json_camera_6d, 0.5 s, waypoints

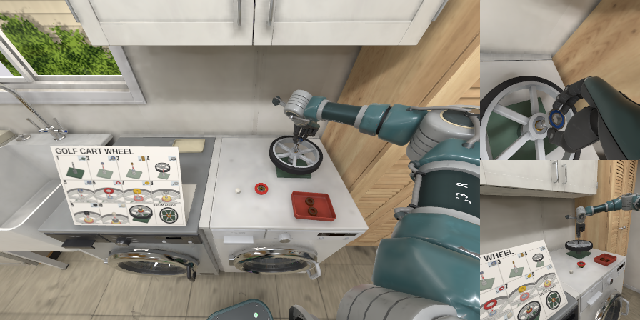R 257 -92 694, 2 69 72, 77 -47 43, 29, tips 15 24 124, 24 68 125, 6 68 125, -10 43 56, -22 42 51. Base. Camera 1453, 0 -71 -71
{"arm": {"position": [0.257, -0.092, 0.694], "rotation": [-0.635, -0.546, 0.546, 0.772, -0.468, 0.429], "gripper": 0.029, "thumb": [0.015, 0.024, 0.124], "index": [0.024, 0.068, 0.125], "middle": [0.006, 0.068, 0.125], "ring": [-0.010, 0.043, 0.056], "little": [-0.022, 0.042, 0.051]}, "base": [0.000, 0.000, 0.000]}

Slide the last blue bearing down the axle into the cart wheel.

{"arm": {"position": [0.260, -0.073, 0.714], "rotation": [-0.651, -0.538, 0.536, 0.759, -0.481, 0.439], "gripper": 0.014, "thumb": [0.015, 0.032, 0.122], "index": [0.023, 0.064, 0.124], "middle": [0.006, 0.063, 0.124], "ring": [-0.010, 0.043, 0.056], "little": [-0.021, 0.041, 0.052]}, "base": [0.000, 0.000, 0.000]}
